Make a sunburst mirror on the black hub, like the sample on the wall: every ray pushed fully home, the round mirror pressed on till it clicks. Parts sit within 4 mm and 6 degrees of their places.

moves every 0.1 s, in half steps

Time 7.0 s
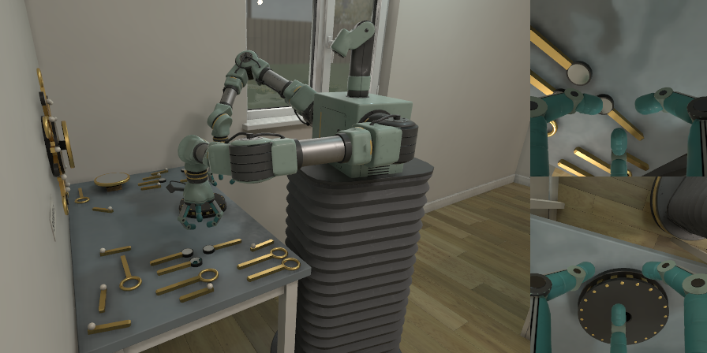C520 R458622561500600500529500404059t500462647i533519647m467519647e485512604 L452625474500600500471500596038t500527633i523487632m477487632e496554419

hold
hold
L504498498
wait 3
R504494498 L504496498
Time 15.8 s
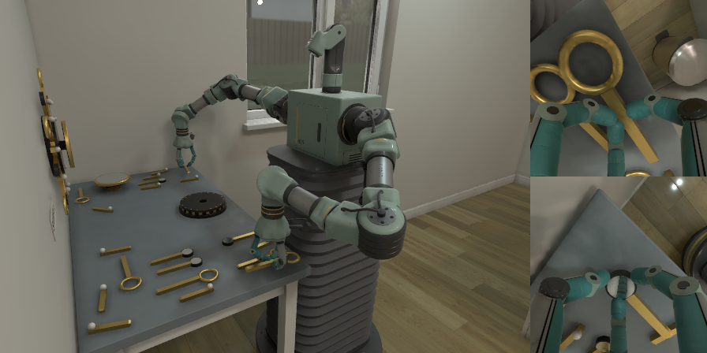C520 R401630644497600505567506426030t500480646i521512646m478513646e464537641 L506635443500600500546500411008t500517632i507493630m494493630e560584397

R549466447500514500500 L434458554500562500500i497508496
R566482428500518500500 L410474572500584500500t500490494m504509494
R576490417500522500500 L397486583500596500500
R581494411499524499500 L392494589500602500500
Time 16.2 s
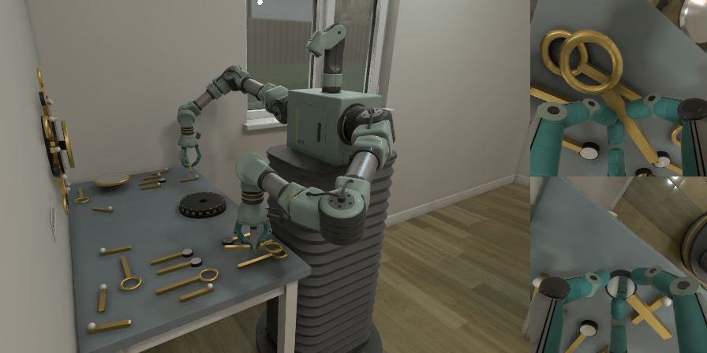C520 R410627632497600505559506420030t500480646i521512646m478512646e468527642 L491631454500600500501500400008t500517632i507493630m494493630e541579402

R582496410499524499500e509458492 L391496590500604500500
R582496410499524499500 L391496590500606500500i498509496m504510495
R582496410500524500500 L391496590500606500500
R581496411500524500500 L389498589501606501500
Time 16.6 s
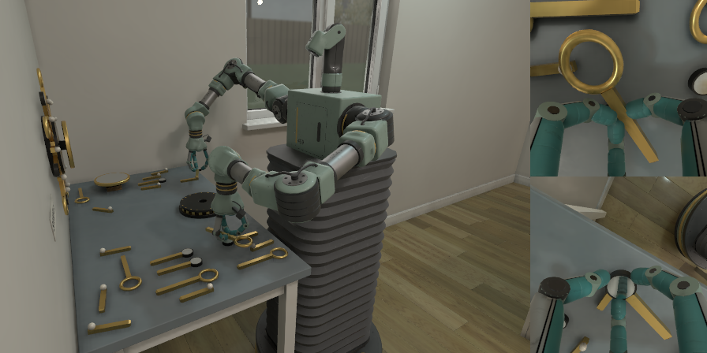C520 R424627618498600506548506412030t500480646i521512646m478512646e469520640 L472631470501600500444500417008t500517632i507493630m494493631e520573415

R581498409499524499500 L389498589501604501500
R579498410499524499500 L391498588501604501500i499509496m502510495
R581498409499524499500 L392496589500604503500
R577500413500524500500 L395500586500602503500
